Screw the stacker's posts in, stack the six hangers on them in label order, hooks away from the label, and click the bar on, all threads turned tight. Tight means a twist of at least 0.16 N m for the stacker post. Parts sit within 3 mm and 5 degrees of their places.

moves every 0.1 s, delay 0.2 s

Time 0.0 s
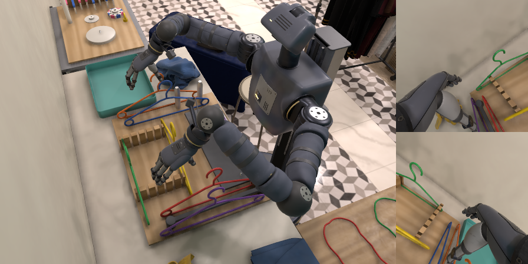C551 R448714488500600500407500462096t515488623i521606624m504606625r487607622l472604602e478701570 L482707385500600500593500538096t515512623i521394624m504394625r487393622l472396602e564699356

hold
R500499500 L500499500
R500496500e500496500 L500496500e500496500
R500492500e500492500 L500492500e500492500
R501488500e500488500 L501488500e500488500
R501485500e500485500 L501485500e500485500
R500481500e500481500 L500481500e500481500
R500478500e500479500 L500478500e500478500
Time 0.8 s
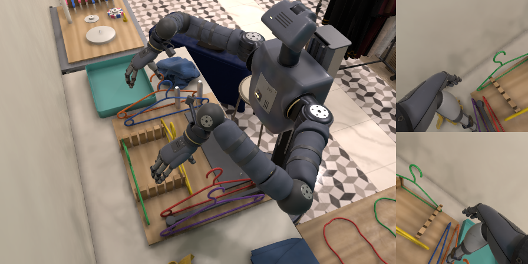C551 R448712488500600500407500462096t515488623i521606624m504606625r487607622l472604602e478698569 L482705385500600500593500538096t515512623i521394624m504394625r487393622l472396602e564696356

R500475500e500477499 L500474501e499476501
R500477500e500479499 L500477501e499479501
R500480500e500482499 L500480500e499482500
R500481500e500482500 L500481499e500482500
R500483500e500483501 L500483500e500483500
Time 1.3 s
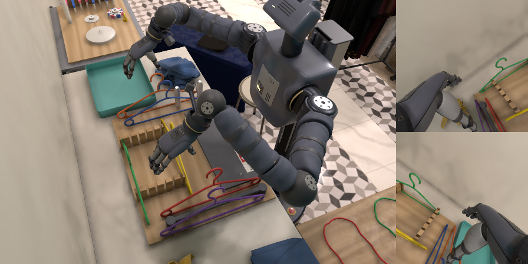C551 R448699488500600500407500462096t515488623i521606624m504606625r487607622l472604602e478687569 L482692385500600500593500538096t515512623i521394624m504394625r487393622l472396602e563684356

R501482501e500483500 L501483500e500483500
R501481501e500482500 L500482500e500482500
R500482500e500481500 L500481500e500481500
R500482499e500481500 L500481500e500481500
R500481500e500481500 L500481500e500482500
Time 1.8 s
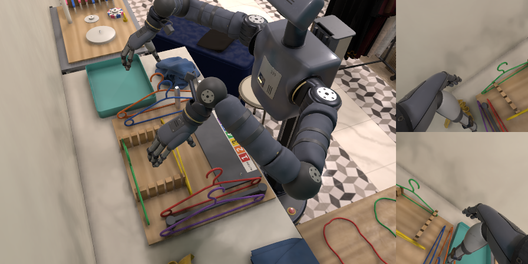C551 R448689488500600500407500462096t515488623i521606624m504606625r487607622l472604602e478678569 L482683385500600500593500538096t515512623i521394624m504394625r487393622l472396602e563675356

R500482500e500482500 L500483500e500483500
R500482500e500482500 L501483500e500483500
R500483500e500483500 L501483500e501483499
R500480500e500481500 L500480500e500480500
R501481500e500481500 L500481500e500480500
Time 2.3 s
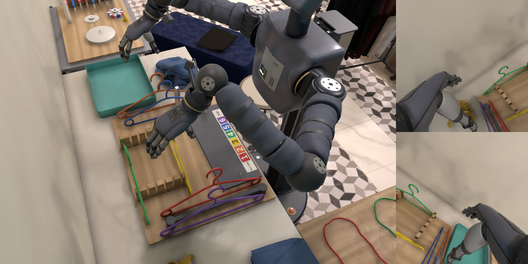C551 R448681488500600500407500462096t515488623i521606624m504606625r487607622l472604602e478668569 L482674385500600500593500538096t515512623i521394624m504394625r487393622l472396602e563665356

R501482500e500481501 L500481501e500481500
R500480500e500480500 L500479500e500480500
R500480500e500480500 L500480500e500480500
R500481500e500481500 L500481500e500481500
R500481500e500481500 L500482500e500481500
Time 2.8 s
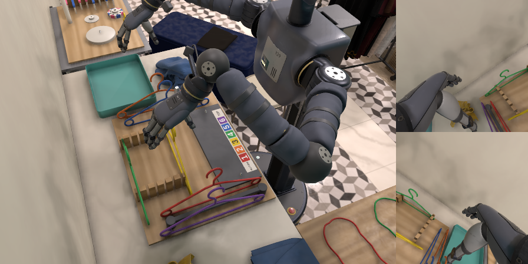C551 R448669488500600500407500462096t515488623i521606624m504606625r487607622l472604602e478658569 L482663385500600500593500538096t515512623i521394624m504394625r487393622l472396602e563655356

R500481501e500481500 L500481500e500481500
R500479500e500480500 L501479500e500480500
R500480500e500480500 L501479500e500480500
R501480500e500480500 L500479500e500480500
R501481500e500481501 L500481500e500480500
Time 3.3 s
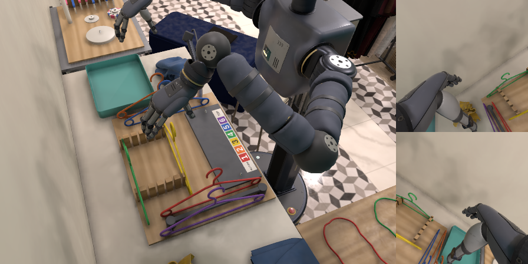C551 R448659488500600500407500462096t515488623i521606624m504606625r487607622l472604602e478647569 L482652385500600500593500538096t515512623i521394624m504394625r487393622l472396602e563644356

R500479500e500479500 L500480500e500479500
R500479500e500479500 L500480500e500479500
R500479500e500479500 L500479500e500479500
R500480500e500480500 L501479500e500479500
R500479500e500479500 L501479500e500479500
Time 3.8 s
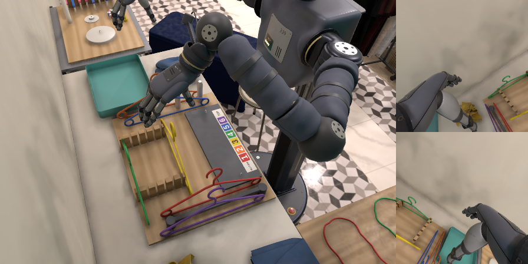C551 R448648488500600500407500462096t515488623i521606624m504606625r487607622l472604602e478636569 L482641385500600500593500538096t515512623i521394624m504394625r487393622l472396602e563633356

R500479500e500479500 L500479500e500479500
R500479500e500479500 L500479500e500479500
R500481500e500480501 L500481501e500480500
R501484500e501481502 L500484501e501481499
R501488501e501485502 L500488500e502485499
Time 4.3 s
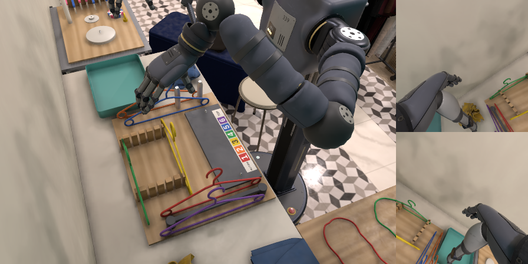C551 R448637488500600500407500462096t515488623i521606624m504606625r487607622l472604602e478625569 L482630385500600500593500538096t515512623i521394624m504394625r487393622l472396602e563622356

R500492501e500491501 L500492500e501491499
R500496500 L500495500
L500498500
hold
hold
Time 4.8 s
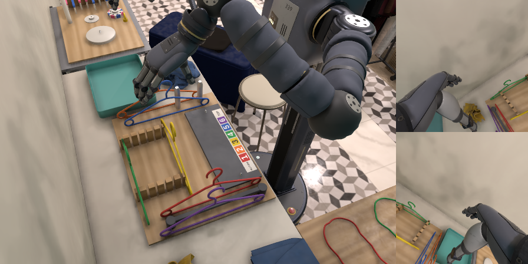C551 R448631488500600500407500462096t515488623i521606624m504606625r487607622l472604602e478619570 L482624385500600500593500538096t515512623i521394624m504394625r487393622l472396602e564616356

hold
hold
hold
Li501500500r500513502l500503502
Li502500500m501500500r500546492l502524507
Li502500500m502500500r502561468l506556494
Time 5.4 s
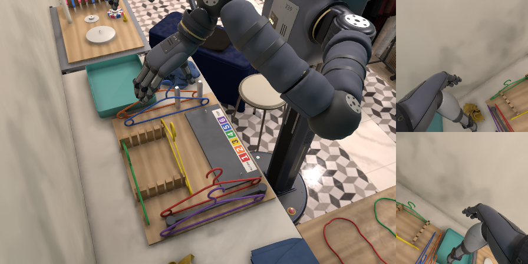C551 R448631488500600500407500462096t515488623i521606624m504606625r487607622l472604602e478619570 L482625385500600500593500538096t515512623i521394624m504394625r487393622l472396602e564616356

R500499500 Lr503549450l507561465
Lr502521455l504538454
Lr501504476l501509465
Ll500499488
Lr500499497l500499496
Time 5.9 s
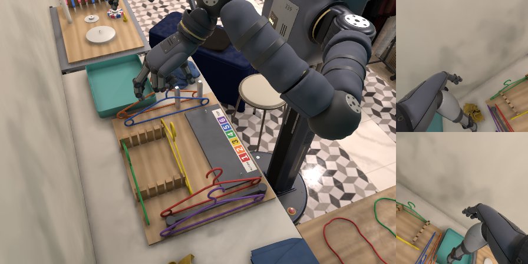C551 R448631488500600500407500462096t515488623i521606624m504606625r487607622l472604602e478619569 L482625385500600500593500538096t515512623i523394624m506394625r490460571l478463569e564616356

Lr500500498l501500498
Ri501500500r500487501l500497502
Ri502500500m501500500r500460494l502476507
Ri502500500m502500500r502439468l506444494
Rm502500500r503450451l507439465 Ll500499499
Rr502476453l504463454
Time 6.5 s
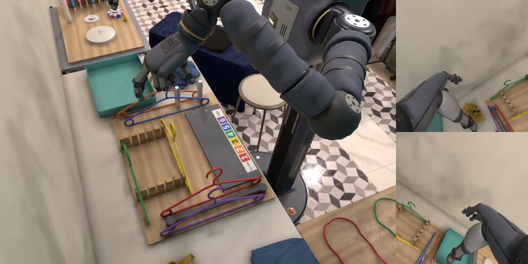C551 R448631488500600500407500462096t515488623i522605624m504606625r487589622l472597606e478619569 L482625385500600500593500538096t515512623i523394624m506394625r490460566l479462560e564616356

Rr501496474l501491465
Rr500500491l500500488
Rl501500498
Rr500500499l501500498 B494500500
Rl500501497 B481500500
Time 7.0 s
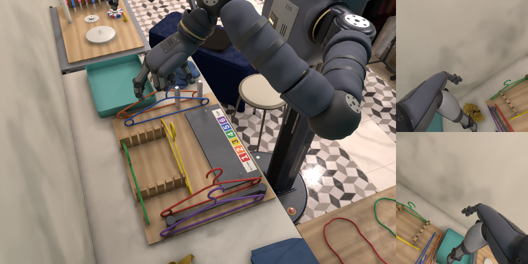C551 R448631488500600500407500462096t515488623i523606624m506606625r490540567l478538563e478619569 L482625385500600500593500538096t515512623i523394624m506394625r490460566l479461559e564616356

B467500500
B463500500
B470500500
Rl501500500 B485500500
hold
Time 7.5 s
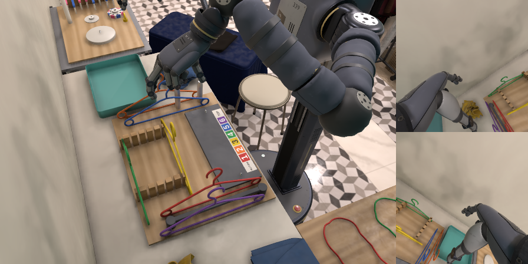C551 R457632491501600500407501462096t515488623i523606624m506606625r490540566l478539560e488619574 L491625388501600500593499538096t515512623i523394624m506394625r490460566l479461559e574616360

hold
hold
hold
hold
hold
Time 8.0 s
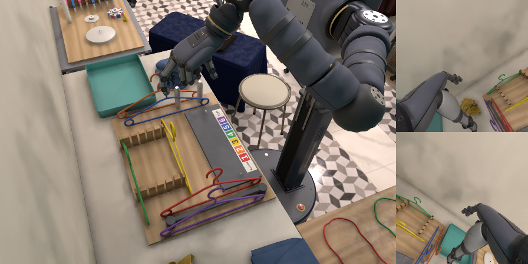C551 R459632492501600500407501462096t515488623i523606624m506606625r490540566l479539560e492619575 L493626389501600500593499538096t515512623i523394624m506394625r490460566l479461559e578616361

hold
hold
hold
hold
R502510503499500501500t500508501i500489501m500492500
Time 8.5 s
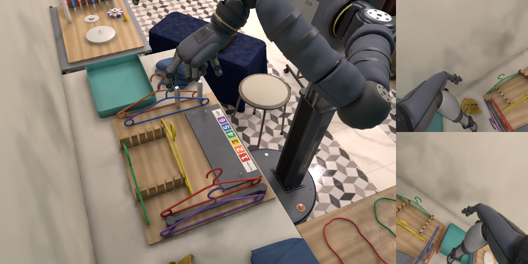C551 R463630494500600500407500462096t515488623i523606624m506606625r490540566l479539560e492619575 L497624391499600500593501538096t515512623i523394624m506394625r490460566l479461559e578616361

R509520508499499503500t500512501i500485501m500488500
R511533512498499504500t500512501i501487500m500488500
R509544513498499504500t500512500i501489500m500488500
R508552514497498504500t500513500i500488500m500488500
R508554514497498505500t500512500i500487500m500488500
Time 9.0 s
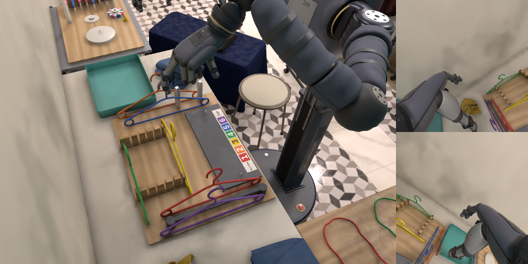C551 R463639496497600498408496462079t515499624i523591625m506595625r490540566l479539560e494623581 L496624390500600500593500538096t515512623i523394624m506394625r490460566l479461559e578616361

R509554514497498505500t500512500i500488500m500488500
R511552514498498505500t500511500i500495500m500488500e524513527
R511545513498499504500i500496500m500495500
R509540511498499504500t500502500m500496500
R507538510498499504500t500499500i500499500m500499500
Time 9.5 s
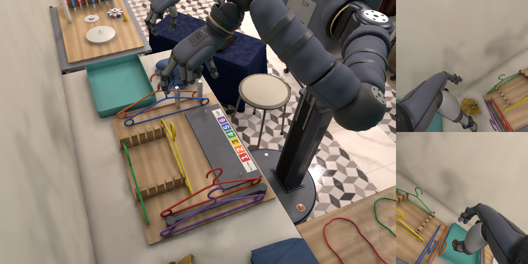C551 R467665502489599494410487459046t515515624i524575625m506579625r490540566l479539560e506634596 L495625390500600500593500538096t515512623i523394624m506394625r490460566l479461559e578616361

R506539510498499503500t500507499i499495500m500494499r500500499l500500499
R507544512497499504500t500502500i500499500m500499500r500500501l500500499
R509550514497498505500t500508499i500496499m500496499r500500499
R510552515498498505500t500498500i500502500m500502500r500500501l500500501
R510552515498499505500i500502500
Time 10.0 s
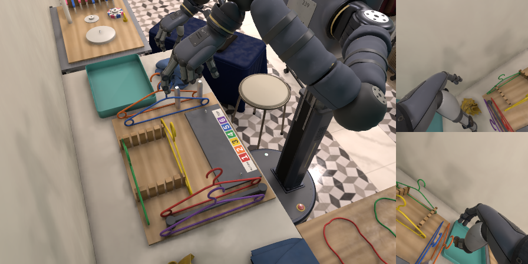C551 R471687508482598490411480458033t515523624i523571625m506571625r490540565l479539559e515639604 L495625390500600500593500538096t515512623i523394624m506394625r490460566l479461559e578616361

R509551514497499505500
R508548512497498505500e507512501
R507538510498498504500
R505526507499499503500
R503513504
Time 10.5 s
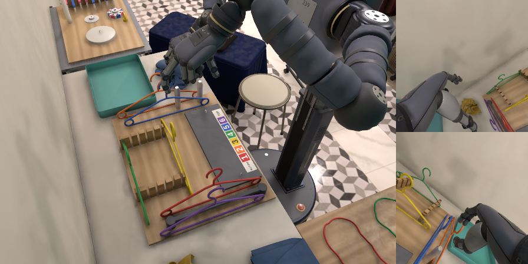C551 R476714515474595484415470457035t515522624i524572625m506572625r490540566l478539560e522645608 L496624390500600500593500538096t515512623i523394624m506394625r490460566l479461559e578616361

R501504501
hold
hold
hold
hold
R499509499
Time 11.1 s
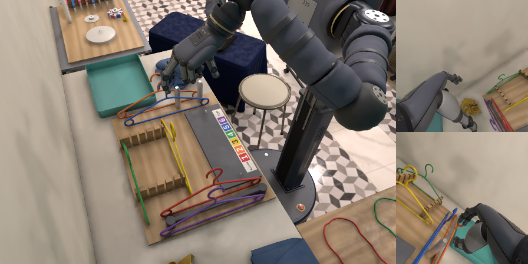C551 R477724518471594483417466456035t515522624i524572625m506572625r490540566l478539560e523648607 L496625390500600500593500538096t515512623i523394624m506394625r490460566l479461559e578616361

R498519499
R498527499
R497531499500500501500
R498532499
R498531499e497518489
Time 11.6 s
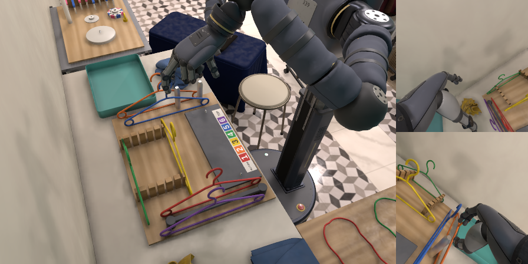C551 R476732517471594483417466456035t515522624i524572625m506572625r490540566l478539560e522652605 L496625390500600500593500538096t515512623i523394624m506394625r490460566l479461559e578616361

R499528499499500500500e497515490
R499525499
R500522500
R500518500
R500511500
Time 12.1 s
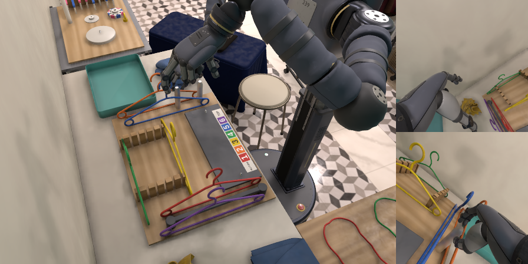C551 R475748517470594482417465457035t515522624i524572625m506572625r490540566l478539560e521661600 L496625390500600500593500538096t515512623i523394624m506394625r490460566l479461559e578616361

hold
hold
Rt500504500i500496500m500497500
Rt500511500i500489500m500489500
Ri500489500m500489500
Rt500505499i500498499m500498499r500500499l500500499
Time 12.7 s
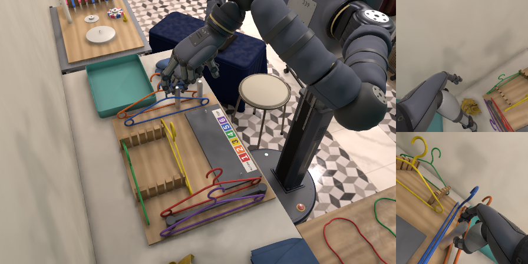C551 R476752517470594482417465457034t515522624i524571625m506572625r490540566l478539560e522665598 L496625390500600500593500538096t515512623i523394624m506394625r490460566l479461559e578616361

Rt501512496i499496498m500497497r500500497l501500497
Rt502521493i498493497m500493496
Ri498491497m500491496r500500497l501501497
Rt502519494i499489497m500490497r500500497l501500497
Rr500500497l501500498
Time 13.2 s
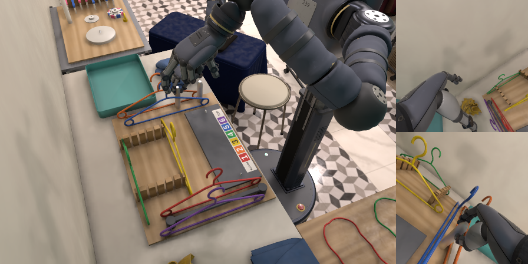C551 R476752517471594482417465457020t515530623i524565625m506566624r490540564l479539558e522665598 L496625390500600500593500538096t515512623i523394624m506394625r490460566l479461559e578616361

Rt502519494r500500497l500500498
Rr500500497l500500498
hold
R500498500t502520493r500501497l500501498
R500491500
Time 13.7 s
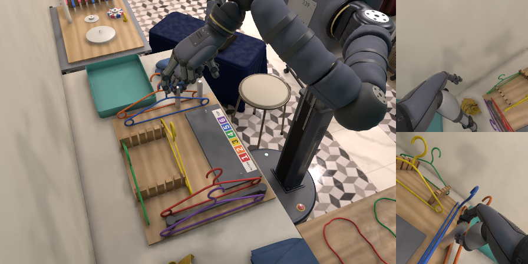C551 R476752517471594482417466457020t515530624i524564625m506565625r490540560l479539554e522664598 L496625390500600500593500538096t515512623i523394624m506394625r490460566l479461559e578616361

R500483500
R501474500
R502468500r499501499l500501499
R504463501
R506460502
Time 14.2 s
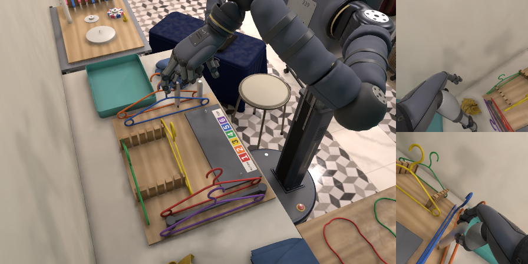C551 R476745517470594482417465457019t515530624i524564625m506565625r490541557l479540552e522661601 L495625390500600500593500538096t515512623i523394624m506394625r490460566l479461559e578616361

R506459502r500502499
R505461502
R504476501
hold
R500500500
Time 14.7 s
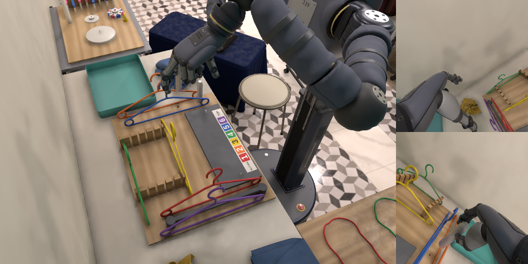C551 R478723518470594482417465457019t515530624i524564625m506565625r490543556l478541551e523649608 L496625390500600500593500538096t515512623i523394624m506394625r490460566l479461559e578616361

hold
R501498501501499500500
R505489502502494499500
R511480501503490497500 L501499500
R518481489504488496500
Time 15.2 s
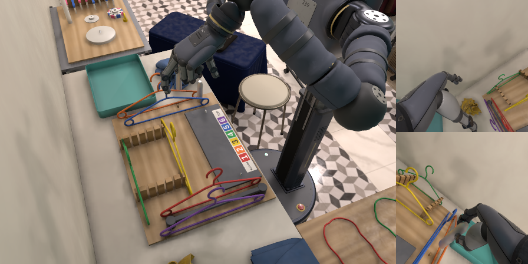C551 R479722518471594482417466455019t515530624i524564625m506565625r490543556l478541551e524647608 L495625390500600500593500538096t515512623i523394624m506394625r490460566l479461559e578616361

R524488474504488496500e490500494
R526495461504489496500
R526498455503490497500
R528500452503490497500
R529500452503490497500
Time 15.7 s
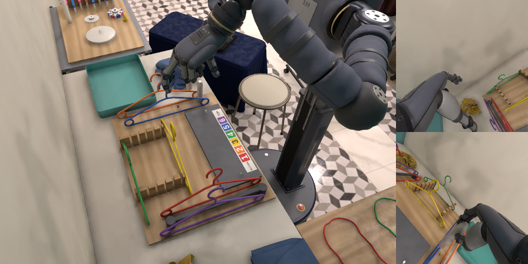C551 R490715507481597484427475437019t515530624i524564625m506565625r490543556l478541551e521645607 L496624391500600500593500538096t515512623i523394624m506394625r490460566l479461559e578616361

R529499452503490497500e474528459
R529499453503490497500e474525455
R528500452503491497500e476524451
R528501452503491497500
R528503452503491497500
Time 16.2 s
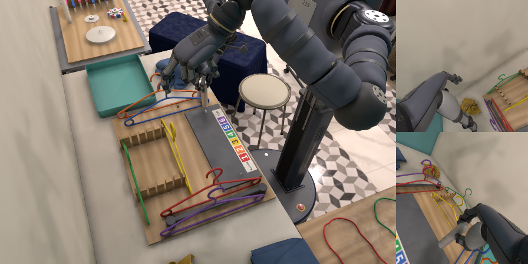C551 R506716482489598487438483423019t515530624i524564625m506565625r490543556l478541551e508660588 L496624390500600500593500538096t515512623i523394624m506394625r490460566l479461559e578616362

R527507453503492497500
R526511453502493498500e494519444
R525515453502493498500e498517446
R524519454501494498500e504517449
R523523456501495498500e510518452
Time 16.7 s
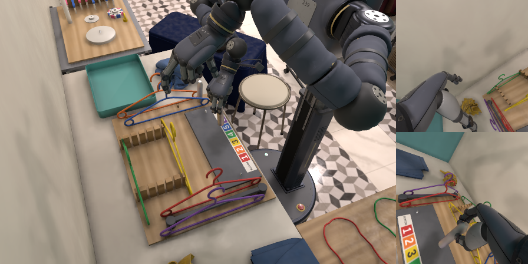C551 R521720456495599491450490414019t515530624i524564625m506565625r490543556l478541551e501672559 L496624390500600500593500538096t515512623i523394624m506394625r490460566l479461559e578616361

R522524456501496499500e513516454
R522525457501496499500e515514455
R521524458501496499500e516512458
R520522461501496499500e517510462
R516517469500497499500e515506470
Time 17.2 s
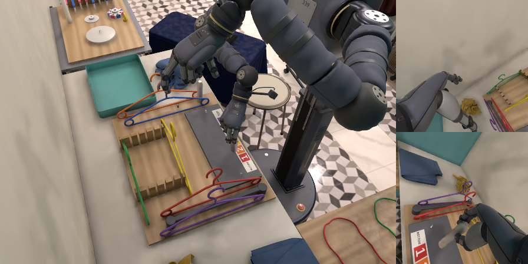C551 R533732433499600494457494410019t515530624i524564625m506565625r490543556l478541551e506681533 L496624390500600500593500538096t515512623i523394624m506394625r490460566l479461559e578616361

R511512479
R505506490500499500500
hold
hold
hold
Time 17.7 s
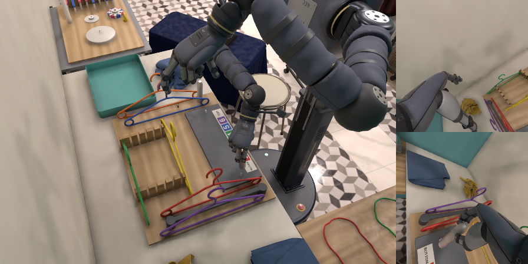C551 R539739420500600495461495408019t515530624i524564625m506565625r490543556l478541551e513684518 L496624390500600500593500538096t515512623i523394624m506394625r490460566l479461559e578616361

hold
hold
R501501500501500500500
R502502501504500500500
R503504501506500500500
R503504501506500500500
